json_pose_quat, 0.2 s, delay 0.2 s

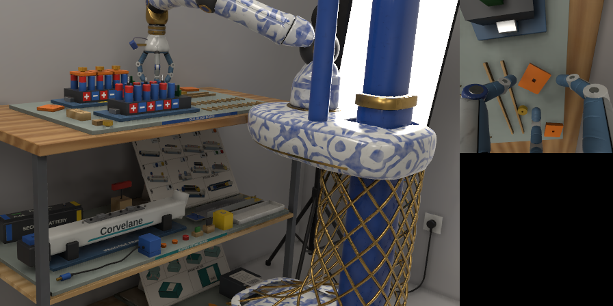R 634 117 928, 0 0 -100, 81 -59 0, 74, tips 0 -45 146, 39 22 146, -39 22 147. Base. Camera -918 1400 1186, 66 -71 -24, -72 -69 5
{"arm": {"position": [0.634, 0.117, 0.928], "rotation": [0.000, 0.891, 0.454, -0.003], "gripper": 0.074, "thumb": [0.000, -0.045, 0.146], "index": [0.039, 0.022, 0.146], "middle": [-0.039, 0.022, 0.147]}, "base": [0.000, 0.000, 0.000]}

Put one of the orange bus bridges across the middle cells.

{"arm": {"position": [0.635, 0.115, 0.918], "rotation": [0.001, 0.890, 0.456, -0.002], "gripper": 0.075, "index": [0.040, 0.022, 0.146]}}
